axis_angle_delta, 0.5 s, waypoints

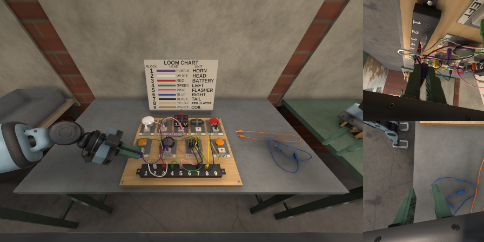R 387 -463 232, -8 28 -96, 96 27 -1, 28. L 415 166 143, 3 -79 -62, 100 4 1, 11. Base. Head 0 45. Camera 182 0 545, 71 0 -70, 0 -100 0

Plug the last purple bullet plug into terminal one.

right position: 0.0 0.0 0.0
left position: -0.3 -0.1 -6.5; rotation: -0.80 0.00 -0.60 2.5; gripper: 0.0
base: 0.0 0.0 0.0
